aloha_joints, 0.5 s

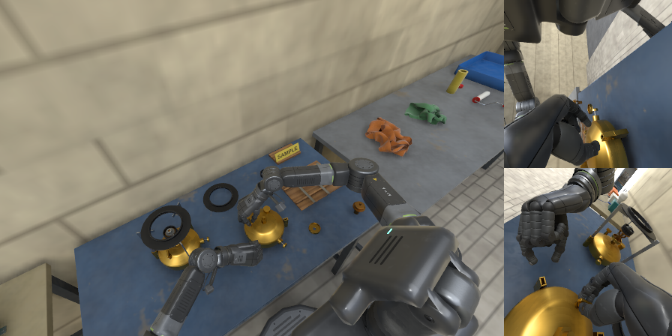R joints 75 29 -83 91 91 -56 -24, 465 -8 106, 0 0 -100, 17 99 0, 1, tips 15 37 124, 23 52 126, 6 54 125, -10 43 56, -22 42 51. L joints 47 48 -62 113 106 -53 -112, 364 41 97, 43 -57 -70, 76 65 -6, 15, tips 15 -26 125, 15 -68 125, 7 -43 74, -10 -40 66, -22 -39 60. Torso joints 361. Base. Camera 38 205 939, 59 -33 -74, -54 -84 -5
[0.815, 0.838, -1.091, 1.967, 1.857, -0.923, -1.949, 0.15, 0.015, -0.026, 0.125, 0.015, -0.068, 0.125, 0.007, -0.043, 0.074, -0.010, -0.040, 0.066, -0.022, -0.039, 0.060, 1.309, 0.515, -1.441, 1.590, 1.583, -0.972, -0.413, 0.02, 0.015, 0.037, 0.124, 0.023, 0.052, 0.126, 0.006, 0.054, 0.125, -0.010, 0.043, 0.056, -0.022, 0.042, 0.051, 0.361, 0.000, 0.000, 0.000]

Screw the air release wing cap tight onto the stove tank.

[0.816, 0.838, -1.091, 1.968, 1.856, -0.923, -1.948, 0.16, 0.015, -0.026, 0.125, 0.015, -0.067, 0.125, 0.007, -0.043, 0.074, -0.010, -0.040, 0.065, -0.021, -0.039, 0.060, 1.294, 0.520, -1.487, 1.856, 0.863, -1.112, 0.823, 0.01, 0.017, 0.050, 0.121, 0.022, 0.045, 0.123, 0.006, 0.049, 0.122, -0.011, 0.043, 0.056, -0.022, 0.042, 0.051, 0.360, 0.000, 0.000, 0.000]
